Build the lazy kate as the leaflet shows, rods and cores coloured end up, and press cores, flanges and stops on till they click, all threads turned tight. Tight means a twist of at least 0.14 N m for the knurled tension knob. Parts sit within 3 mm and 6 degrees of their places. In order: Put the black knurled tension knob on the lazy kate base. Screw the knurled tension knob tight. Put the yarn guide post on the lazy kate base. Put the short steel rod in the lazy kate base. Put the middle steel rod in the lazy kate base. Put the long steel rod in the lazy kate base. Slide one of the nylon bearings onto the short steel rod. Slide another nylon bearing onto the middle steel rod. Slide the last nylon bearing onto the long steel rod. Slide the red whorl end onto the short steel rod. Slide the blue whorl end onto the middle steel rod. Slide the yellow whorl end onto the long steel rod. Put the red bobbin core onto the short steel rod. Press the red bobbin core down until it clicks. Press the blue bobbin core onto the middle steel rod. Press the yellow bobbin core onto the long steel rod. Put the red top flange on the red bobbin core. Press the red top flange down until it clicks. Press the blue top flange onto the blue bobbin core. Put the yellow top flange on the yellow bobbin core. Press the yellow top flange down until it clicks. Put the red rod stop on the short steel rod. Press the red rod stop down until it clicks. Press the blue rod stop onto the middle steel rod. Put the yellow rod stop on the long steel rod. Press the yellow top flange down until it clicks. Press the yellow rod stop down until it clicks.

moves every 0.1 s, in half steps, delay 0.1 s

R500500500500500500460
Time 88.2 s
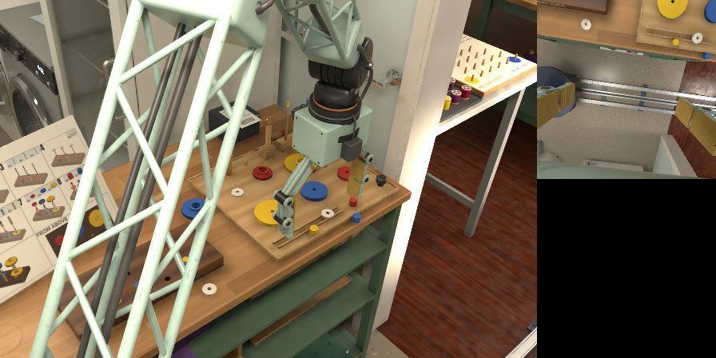C538 R533688465500600500576500565176e494528383

R488500498500498500460
R467500494500496500460
R442500490500486500460
R425500486500474500460
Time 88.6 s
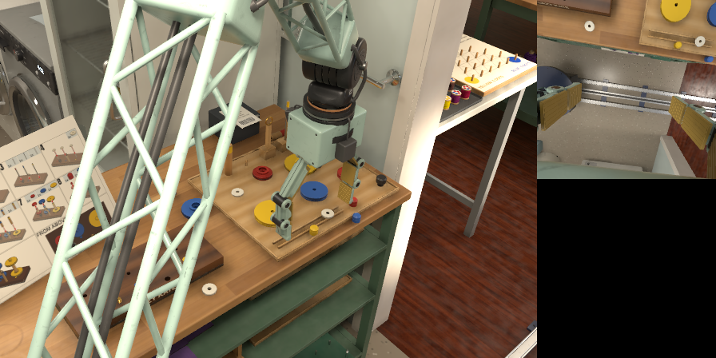C538 R527688464500600500573500568144e491526382

R425500486500466500460
R432498487500462500460
R440500490498462502460
R442500490498462502460
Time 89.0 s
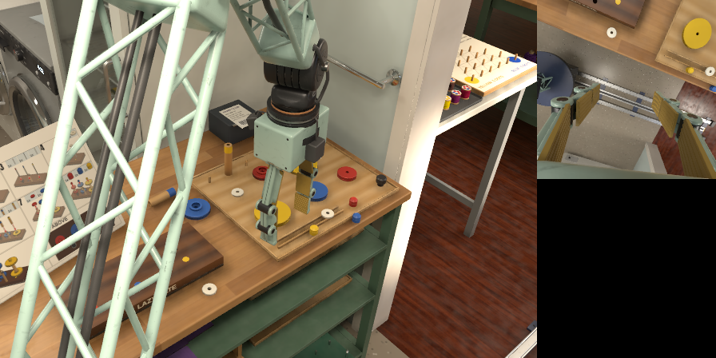C538 R513688461501600501553499585087e483523379

R442500490498462502460
R442500488500460502471
R442500490500460502500
R442500488498462502500
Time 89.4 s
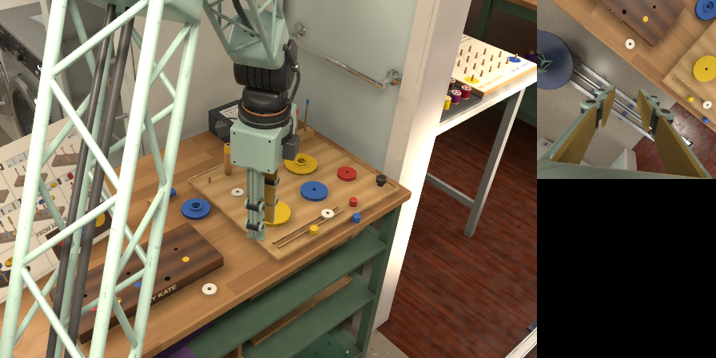C538 R501688459501600501527499596043e477520377

R442498490498462502500
R444500489498462502500
R442500490500462502500
R442500490500462502500
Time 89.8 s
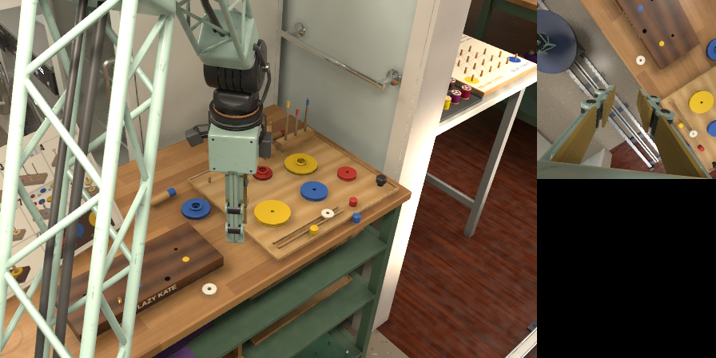C538 R489688457501600500500500600043e471518376

R442500488498462502500
R444500489498462502500
R442500490498462502500
R442500488500462502500
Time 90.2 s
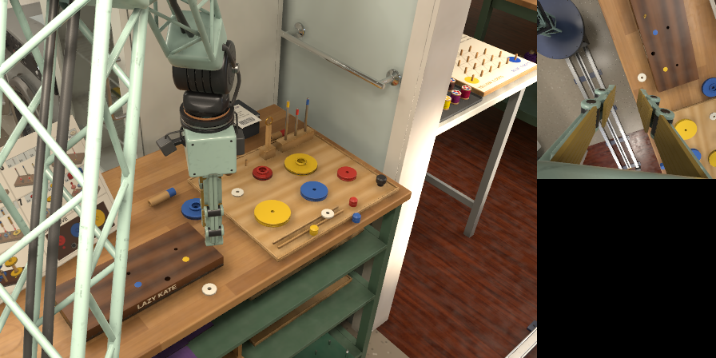C538 R477688454501600500473500596043e465517374

R442500488500462502500
R442500490498460502500
R442500490498460502500
R442500490498462502500
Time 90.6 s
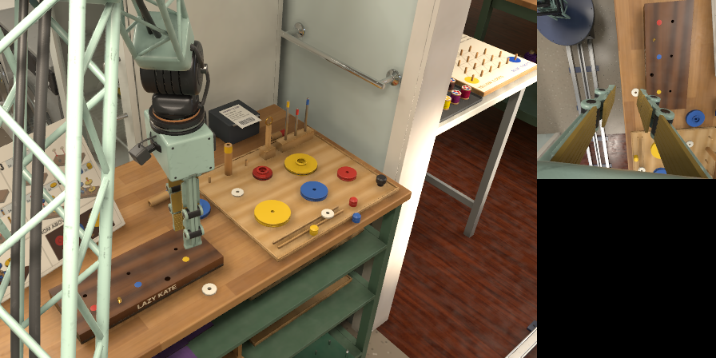C538 R465688452501600500447501585043e459516372

R442500490501462504500
R442500490501462504500
R442500490500462502500
R440498490498462502500
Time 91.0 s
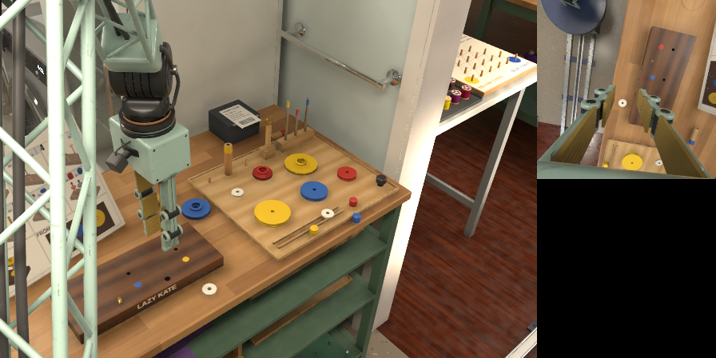C538 R453688450501600501426500567043e453515371

R434500489498462502500
R425500486498466502500
R427500485500474502500
R442500488500486502500
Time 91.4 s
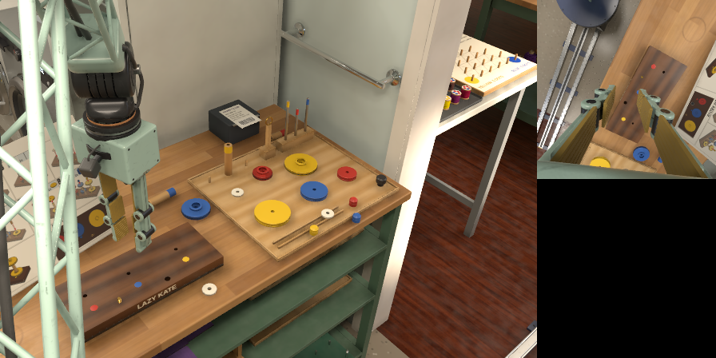C538 R438688447502600500412501547043e446514369

R467500492
R486500498499500504500
hold
hold
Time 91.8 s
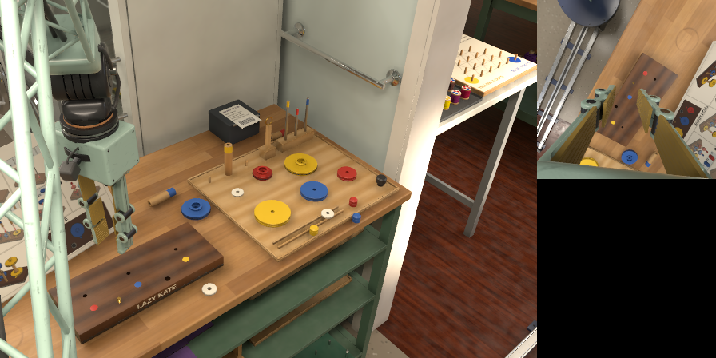C538 R434688446501600500411500545043e444514369

hold
B500498500
B500494500
B500487500
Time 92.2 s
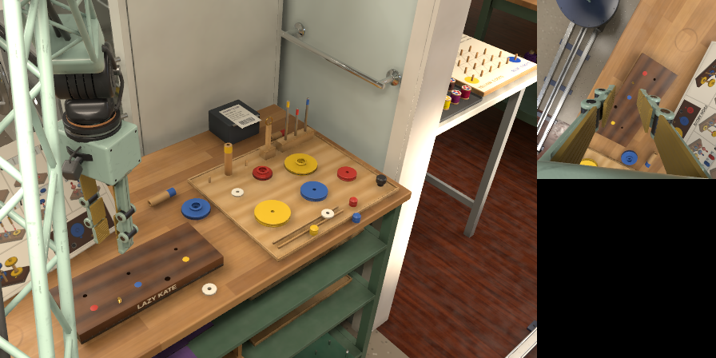C538 R435688447500600500411500545043e445514369

B500480500
B500472500
B500466499
B500460499
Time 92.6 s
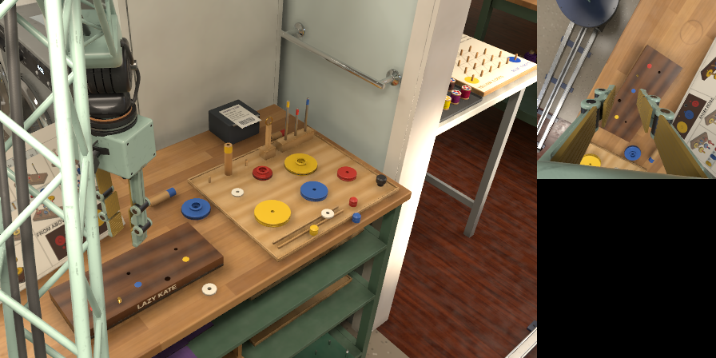C538 R443688454500600500411500545043e453514376

B499455499
B499450500
B500445499
B501440499
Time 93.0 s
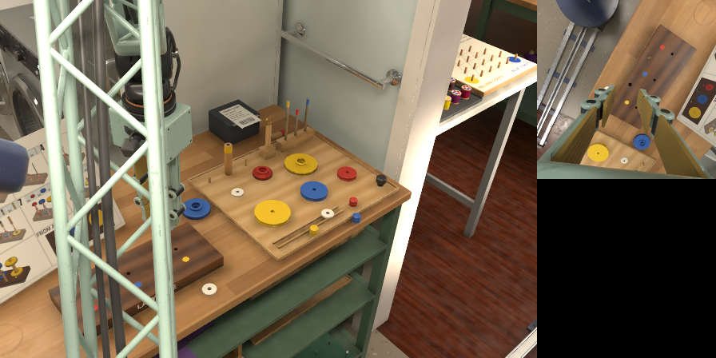C538 R458688466500600500411500545043e469514389

B500436499
B499433499
B500431499
B500429499
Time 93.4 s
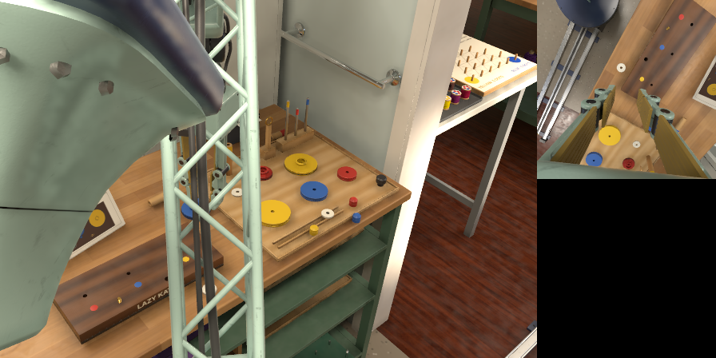C538 R480687484500600500411500546043e490514407

B500428499
B500427499
B500427499
B500428499
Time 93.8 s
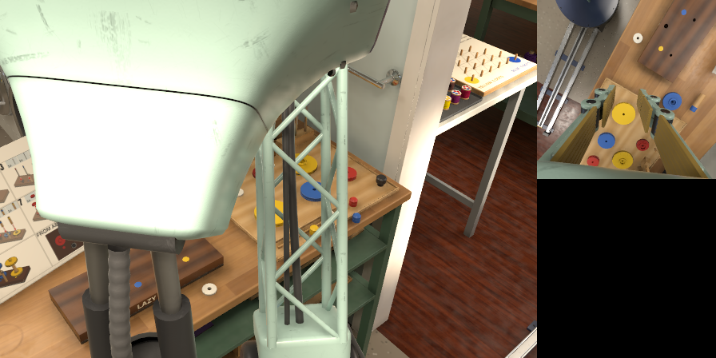C538 R503688503500600500411500546043e513514426

B501430499
B501432499
B500434499
B500437499
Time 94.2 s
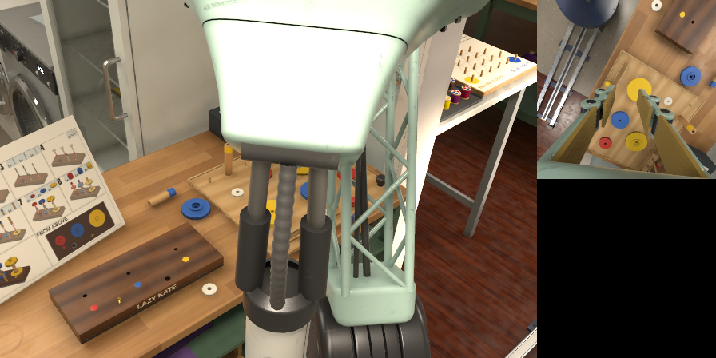C538 R525688522500600500411500546043e535514444

B500441500
B500445500
B501450499
B501456499
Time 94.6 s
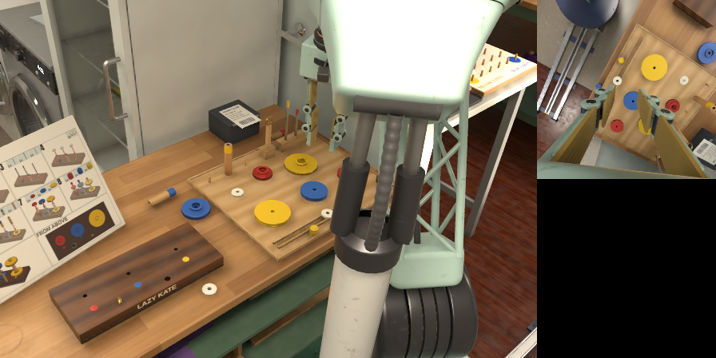C538 R543688537500600500411500546043e552514459

B500462499
B500468500
B500474500
B500481500
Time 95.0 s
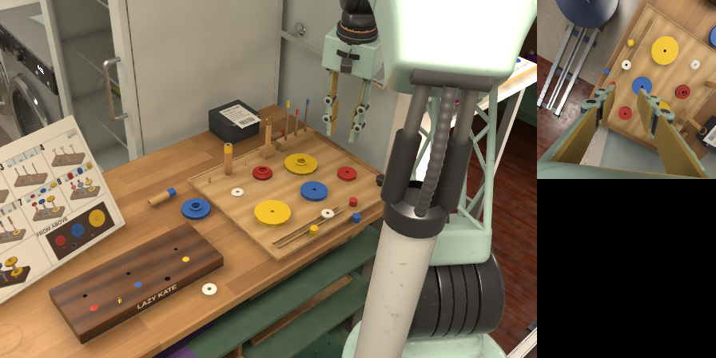C538 R554688546500600500411500546043e563514468

B500488500
B500495500
hold
hold
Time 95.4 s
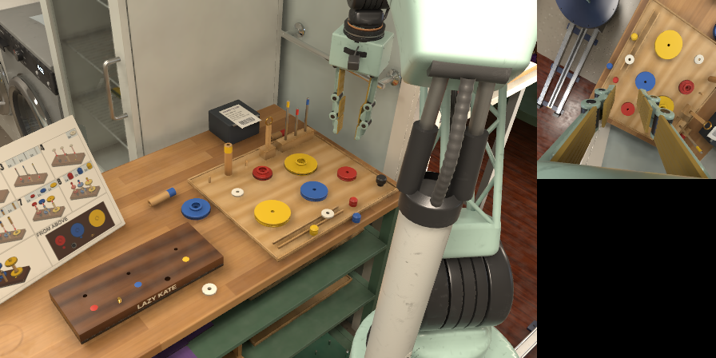C538 R556688547500600500411500546043e566514470

hold
hold
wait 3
R500498500e501506492
Re502512486
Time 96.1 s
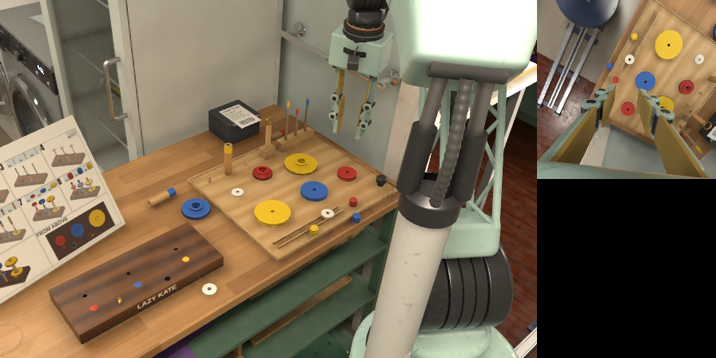C538 R556688547500600500411500546043e565514469

Re503518481
Re503518479
Re503522477
Re502524475
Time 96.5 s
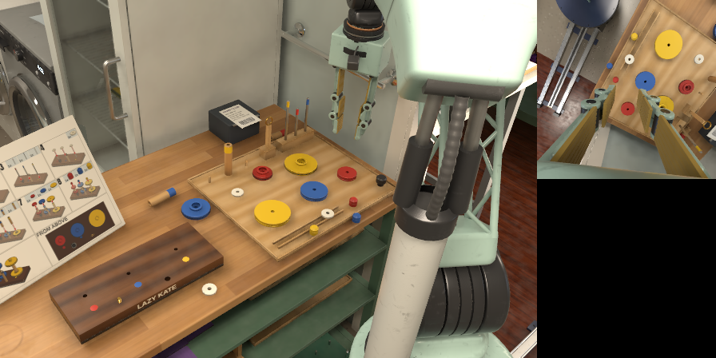C538 R556687547500600500411500546043e566518465

Re502528473
Re504530473
Re504532473
Re504532473
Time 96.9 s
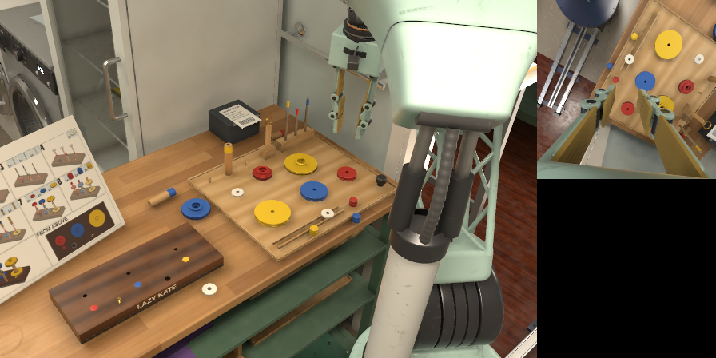C538 R556687547500600500411500546043e567524459

Re502534475
Re502534475
Re502534475
Re503534477
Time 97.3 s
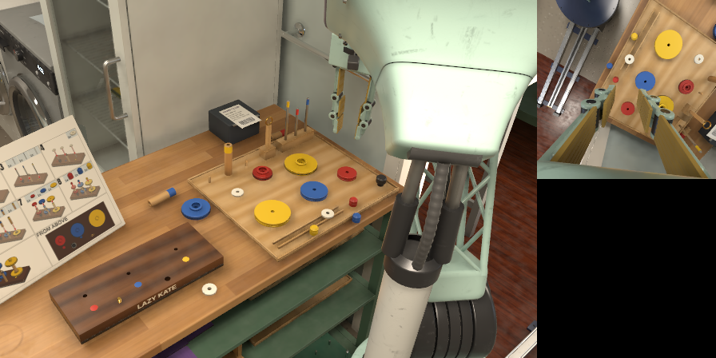C538 R556687547500600500411500546043e567531454

Re503534477
Re503532479
R500502500e502528484
Re501522490
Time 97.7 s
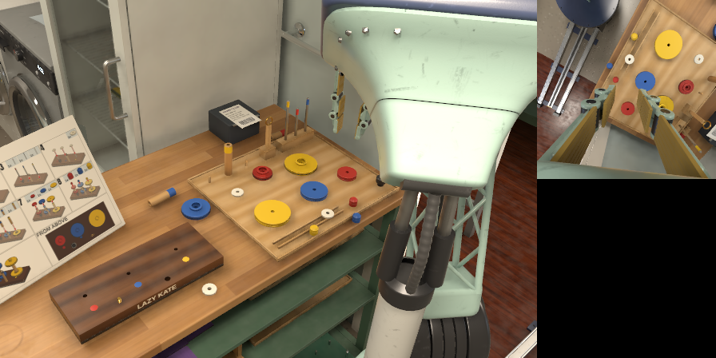C538 R556687547500600500411500546043e568537449

Re501518492
R500502500
hold
hold
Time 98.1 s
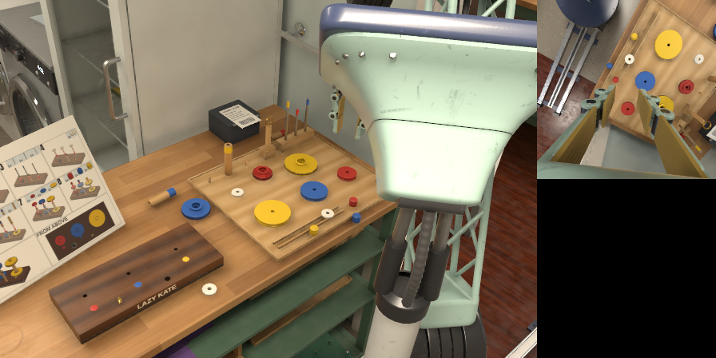C538 R556687547500600500411500546043e568540448

hold
hold
hold
R513516508
R527536518500502500500
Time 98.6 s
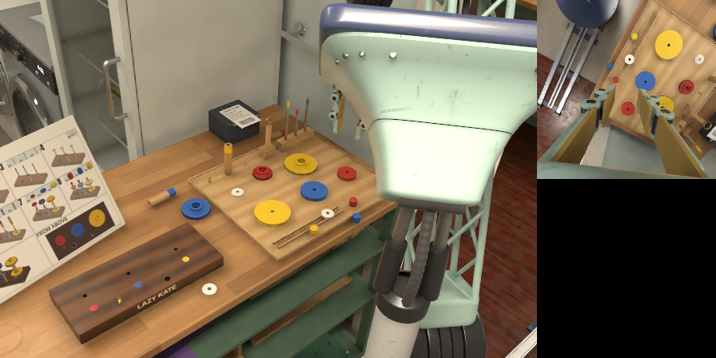C538 R557688548500600500411500546043e568540449

R545560530500504500500
R558574536500506500500
R565582541500508500500
R567586545502510500500
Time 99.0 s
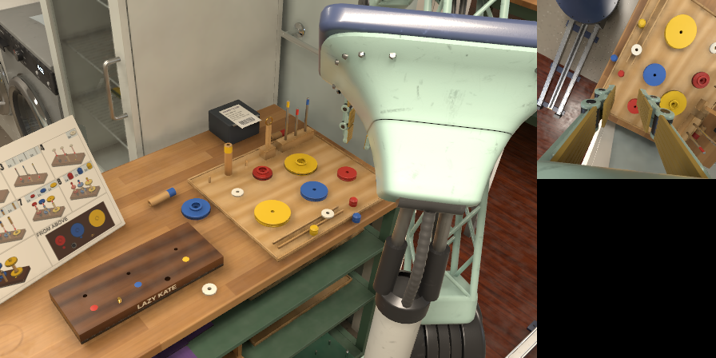C538 R568702555499600499413500550043e572545463

R567584545502510498500
R567584543504508497500
R565582541504508497500
R562576539504508497500
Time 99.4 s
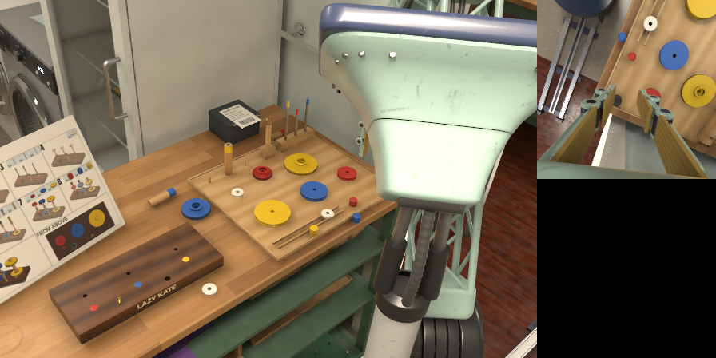C538 R581720563498600499417500555043e578554479

R547560533
R531540522
R516518510
hold
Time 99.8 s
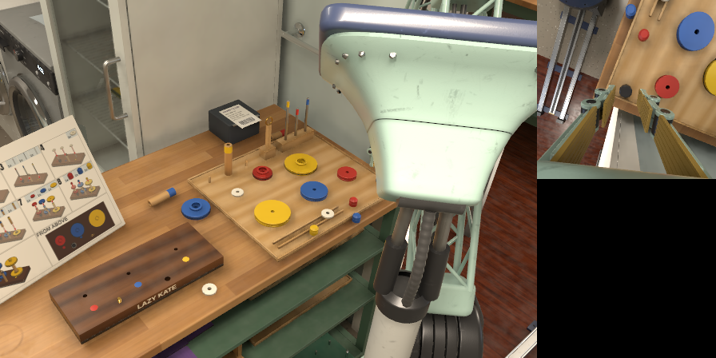C538 R589729568499600499418499557043e582559488

R500500500
R500500500502500498500
hold
R500502500
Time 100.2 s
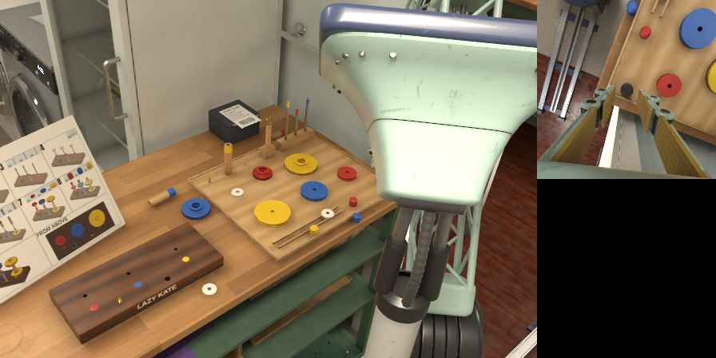C538 R589729568500600500418500557043e582559487

R500512500
R498528500
R498544500
R500550500
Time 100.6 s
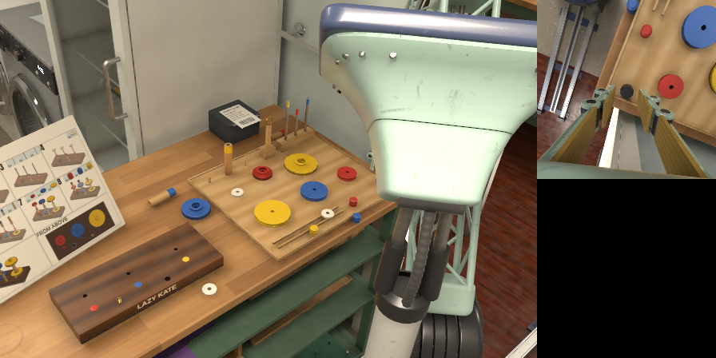C538 R589734568500600500418500557043e582561491

R500542500
R500530500
R500512500
hold
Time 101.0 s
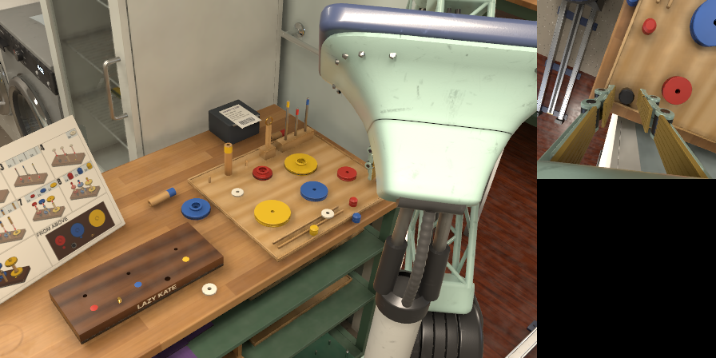C538 R589741568500600500418500557043e582564495

hold
R500500500500500500460
R500502500500500500460
R500500500500500500460
R500500500500500500460
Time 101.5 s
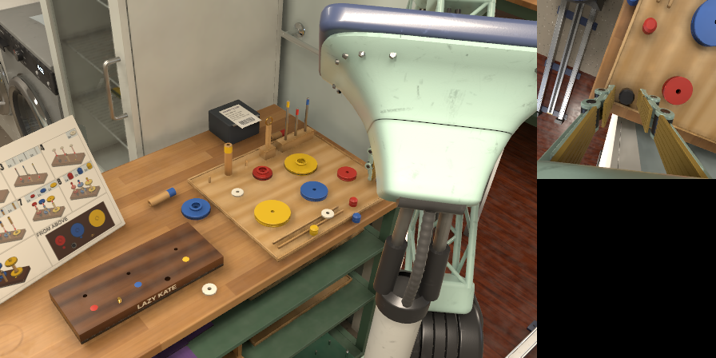C538 R589741568500600500418500557034e582564495

hold
hold
hold
hold
R495480497
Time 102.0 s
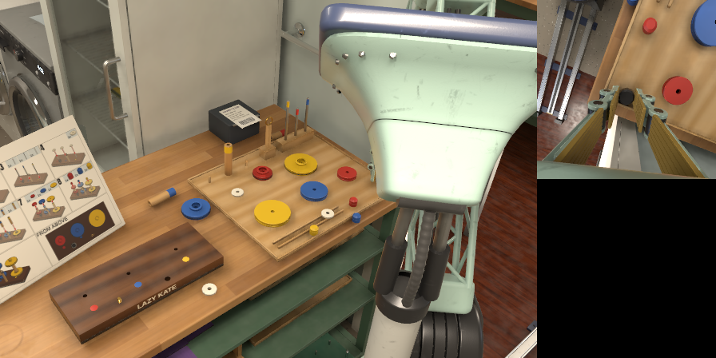C538 R589741568500600500418500557028e582564495

R486460490
R461448469500498500500
R436456449500494500500
R418470435500488498500
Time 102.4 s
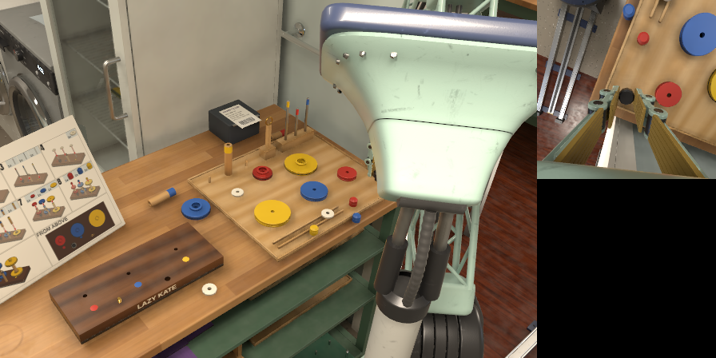C538 R581732563500600501417500556028e578557486

R411482430498484500500
R409492431496480503500
R409496431496476503500
R409498429496474503500
